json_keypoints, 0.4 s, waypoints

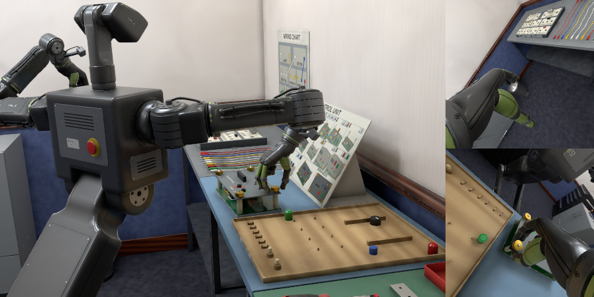R 399 -271 83, 1 1 -100, -80 59 0, 33, tips 15 23 124, 24 71 125, 6 71 125, -10 40 66, -21 39 59. L 300 501 321, -1 0 -100, -94 -35 1, 96, tips 15 12 123, 21 -106 124, 4 -106 125, -13 -107 122, -28 -104 102. Base. Camera -821 -1066 579, 75 61 -25, 62 -78 -5
{"right": {"points": [397.8, -272.4, 203.3, 420.5, -287.0, 83.4, 377.8, -255.4, 83.2], "thumb": [15.3, 22.9, 124.1], "index": [23.9, 71.2, 125.0], "middle": [6.5, 70.8, 125.0], "ring": [-9.8, 40.4, 65.9], "little": [-21.5, 39.5, 59.3]}, "left": {"points": [300.5, 500.8, 440.9, 245.5, 480.5, 321.2, 354.3, 520.6, 320.5], "thumb": [15.1, 12.0, 123.1], "index": [21.1, -105.7, 124.2], "middle": [4.0, -106.2, 125.3], "ring": [-12.5, -106.9, 121.5], "little": [-28.1, -104.4, 102.2]}, "base": [0.0, 0.0, 0.000]}

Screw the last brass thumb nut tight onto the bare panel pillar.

{"right": {"points": [400.3, -272.7, 204.3, 427.1, -267.3, 84.5, 374.6, -276.3, 84.2], "thumb": [15.5, 22.1, 123.6], "middle": [6.5, 71.3, 125.0], "ring": [-9.8, 40.4, 65.3], "little": [-21.3, 39.5, 59.4]}, "left": {"points": [299.4, 500.7, 441.6, 244.5, 480.3, 321.9, 353.3, 520.4, 321.3]}}
